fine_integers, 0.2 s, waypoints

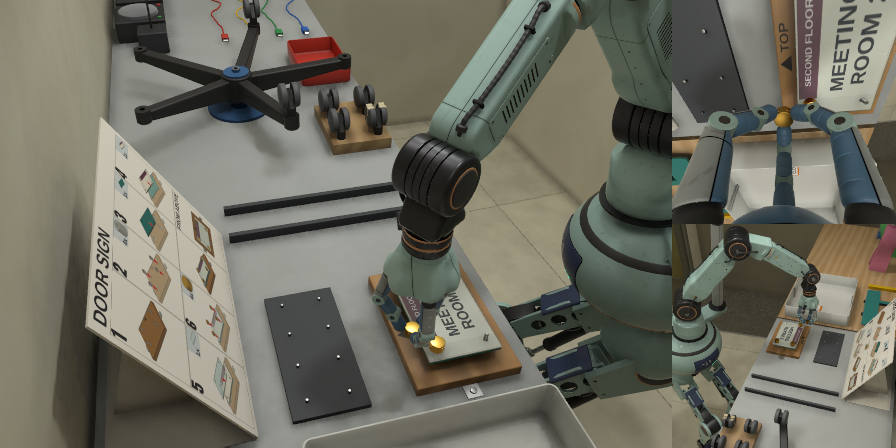R 322 404 91, 1 0 -100, -99 17 -1, 17, tips 0 -17 146, 14 8 146, -14 8 145. Base. Camera 330 965 724, 14 -76 -64, -98 -18 1
32156,40363,9131,-20201,24001,-82,1694,0,-1709,14565,1436,832,14575,-1355,799,14542,0,0,0

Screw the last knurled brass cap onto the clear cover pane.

28644,38933,9171,-24487,19755,-49,199,0,-846,14176,419,145,14054,-384,257,14044,-19,6,0
